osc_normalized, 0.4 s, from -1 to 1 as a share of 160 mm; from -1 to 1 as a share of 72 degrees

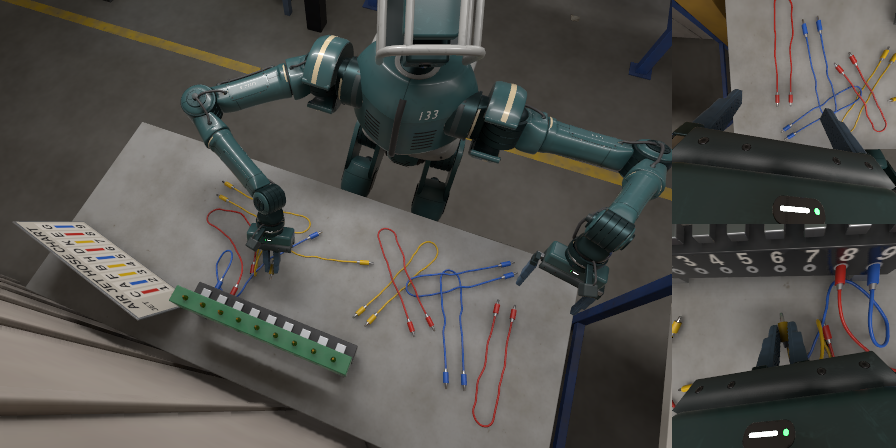R 503 -199 886, 52 12 -84, 23 -97 1, 12. L 375 427 1038, 35 -5 -93, -19 -98 -1, 110. Base. Camera 744 116 1935, -36 -18 -91, -37 93 -3

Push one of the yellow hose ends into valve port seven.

[0.312, -0.161, -0.141, 0.005, -0.053, -0.152, 1.00, 0.000, 0.000, 0.000, 0.000, 0.000, 0.000, -1.00, 0.000, 0.000, 0.000]
